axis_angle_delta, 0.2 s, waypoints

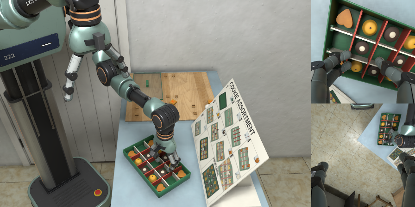R 624 -11 1379, 0 0 -100, 0 100 0, 126, tips 0 -75 146, 12 74 147, -12 74 147. L 632 208 910, 0 0 -100, -99 -17 0, 43, tips 0 31 146, 12 -30 147, -12 -29 147. Base. Camera 1111 -264 1741, -58 52 -63, 67 74 0

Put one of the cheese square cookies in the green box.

right position: -0.1 0.0 0.0; rotation: 0.17 -0.99 -0.04 0.1; index: 0.0 0.0 0.0; middle: 0.0 0.0 0.0
left position: -5.0 5.8 1.3; rotation: 0.01 -0.01 1.00 13.4; gripper: 3.4; thumb: 0.0 -0.7 -0.2; index: 0.0 0.5 -0.1; middle: 0.0 0.5 -0.1
base: 0.0 0.0 0.0
